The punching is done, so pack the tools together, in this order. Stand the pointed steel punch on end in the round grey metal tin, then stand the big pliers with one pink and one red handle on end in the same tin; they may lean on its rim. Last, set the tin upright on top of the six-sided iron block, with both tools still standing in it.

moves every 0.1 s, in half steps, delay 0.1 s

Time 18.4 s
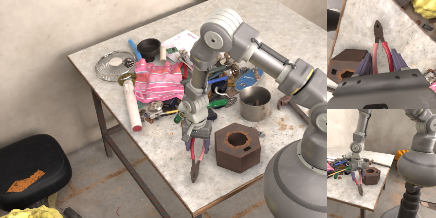C542 R503827556500600500403500525056e523691537

R510434504500494498500
R506462504
hold
R500494500500498500500
hold
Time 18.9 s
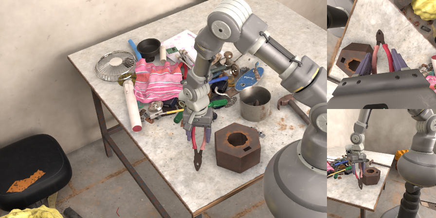C542 R504817557500600500402500522056e527680533

hold
hold
R502476502500500500490
R508454508
R521426526500498500500
R537414549500496500500
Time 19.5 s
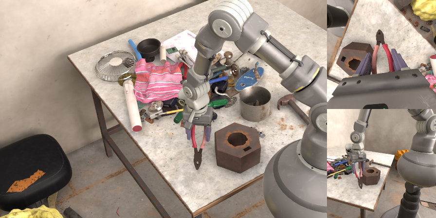C542 R504814557500600500402500521056e529678532

R555416573502494500500
R566426591502494500500
R574444602
R580458608502496498500
R582472612502496498500
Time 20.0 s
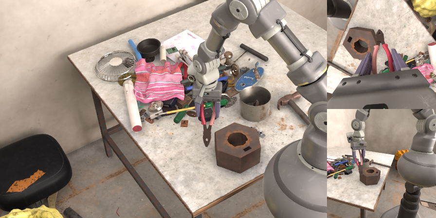C542 R514798572500600501402500517056e542668535

R584478612502494498500
R584484612502496500500
R584486614502496500500
R584488614502496500500
R584490614502496500500
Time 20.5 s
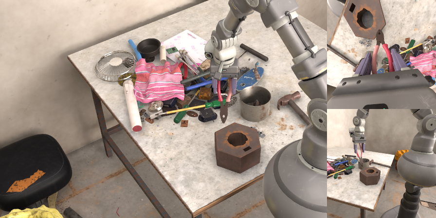C542 R531794595501600502401500514056e553668547

R584490614504496500500
R584492614504496500500
R584494614
R584496612502496500500
R582502612502496500500
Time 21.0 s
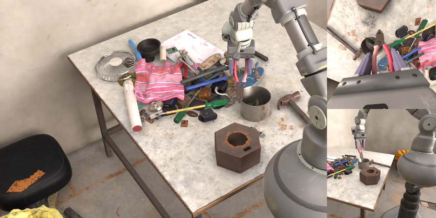C542 R548793619501600503401501511056e563674559

R580508606504494498500
R564518585
R545524561
R523520532502498500500
hold
